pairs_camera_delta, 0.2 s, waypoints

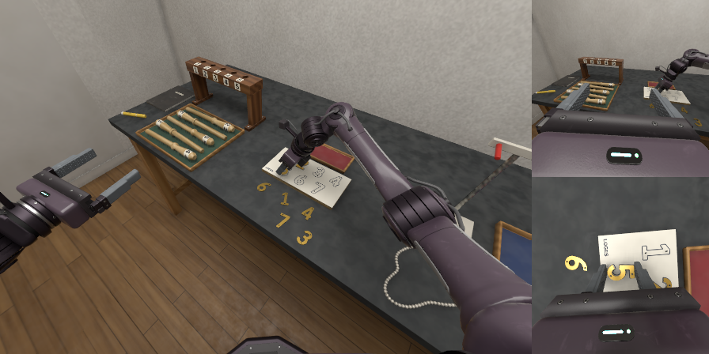R 65 -37 786, -33 42 85, 61 -60 53, 49. L -310 -23 442, 42 -63 65, 90 37 -23, 110. Camera 598, 0 -67 -75

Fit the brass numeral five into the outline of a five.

R: position x=+0 y=+2 z=+3 grip=-3 | L: position x=+0 y=+0 z=+0 rotation rx=+0.1 ry=+0.0 rz=+0.0
